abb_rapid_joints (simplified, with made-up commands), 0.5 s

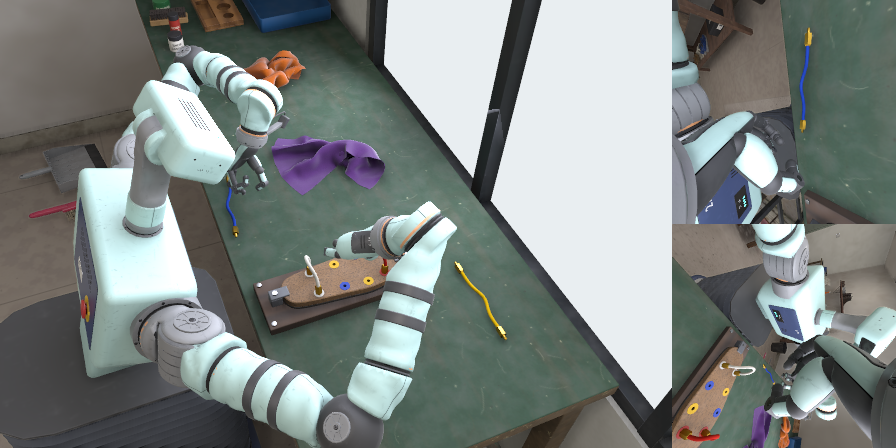R joints 95 82 -37 102 -67 119 34, 435 -191 256, 22 53 -82, -92 38 0, 15, tips 14 20 90, 14 59 92, 5 37 62. L joints 92 80 -46 134 -81 111 0, 347 148 116, 8 -62 -78, 79 -44 43, 15, tips 15 -20 91, 14 -59 92, 6 -37 63. Torso joints 99. Base. Camera 149 -820 1084, 25 62 -74, 93 -38 0
T_ROB_R: MoveAbsJ [94.8,82.2,-36.6,101.8,-67.5,119.0,34.3], v10, fine, tool0;
T_ROB_R: g_MoveTo 14.6;
T_ROB_R: Set_thumb [14.0,20.4,90.4];
T_ROB_R: Set_index [14.1,58.6,91.7];
T_ROB_R: Set_middle [5.0,36.5,61.9];
T_ROB_L: MoveAbsJ [91.7,80.1,-45.8,134.1,-80.9,110.9,-0.2], v10, fine, tool0;
T_ROB_L: g_MoveTo 15.1;
T_ROB_L: Set_thumb [14.6,-20.2,90.6];
T_ROB_L: Set_index [13.9,-59.0,91.8];
T_ROB_L: Set_middle [5.6,-36.6,62.6];
Set_torso [99.3];
Set_base [0.0,0.0,0.0];

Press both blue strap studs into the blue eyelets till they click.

T_ROB_R: MoveAbsJ [94.9,82.2,-36.6,101.7,-67.5,119.1,34.3], v10, fine, tool0;
T_ROB_R: g_MoveTo 15.3;
T_ROB_R: Set_thumb [13.3,19.7,90.3];
T_ROB_R: Set_index [13.5,58.8,91.4];
T_ROB_R: Set_middle [5.1,36.6,61.4];
T_ROB_L: MoveAbsJ [74.1,85.9,-49.3,135.7,-70.9,101.7,11.2], v200, fine, tool0;
T_ROB_L: g_MoveTo 15.2;
T_ROB_L: Set_thumb [14.5,-20.1,90.6];
T_ROB_L: Set_index [14.4,-58.4,91.5];
T_ROB_L: Set_middle [5.7,-36.7,61.8];
Set_base [-0.1,0.2,0.0];
